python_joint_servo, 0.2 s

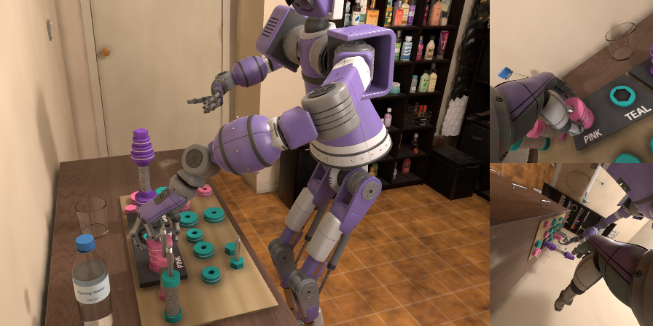R joints -42 56 37 107 -21 59 -14, 329 -352 204, 94 30 -15, -30 95 0, 96, tips 15 -12 123, 21 106 124, 4 106 125, -13 107 122. L joints 102 55 -111 87 53 -36 57, 578 303 97, 0 0 -100, -100 -1 0, 57, tips 16 -9 125, 25 -80 125, 6 -82 126, -10 -42 56. Torso joints 486. Base. Camera 666 1133 677, -30 -85 -42, -95 32 3
right.servo_j([-0.730, 0.972, 0.654, 1.876, -0.364, 1.032, -0.246])
right.gripper.move(0.096)
right.move_thumb(0.015, -0.012, 0.123)
right.move_index(0.021, 0.106, 0.124)
right.move_middle(0.004, 0.106, 0.125)
right.move_ring(-0.013, 0.107, 0.122)
left.servo_j([1.780, 0.961, -1.937, 1.514, 0.928, -0.634, 0.991])
left.gripper.move(0.057)
left.move_thumb(0.016, -0.009, 0.125)
left.move_index(0.025, -0.080, 0.125)
left.move_middle(0.006, -0.082, 0.126)
left.move_ring(-0.010, -0.042, 0.056)
torso.move(0.486)
base.move(0.000, 0.000, 0.000)

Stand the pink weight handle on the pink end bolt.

left.servo_j([1.780, 0.961, -1.937, 1.515, 0.928, -0.634, 0.991])
left.gripper.move(0.069)
left.move_thumb(0.015, -0.004, 0.125)
left.move_index(0.024, -0.088, 0.125)
left.move_middle(0.006, -0.089, 0.126)
left.move_ring(-0.010, -0.041, 0.061)
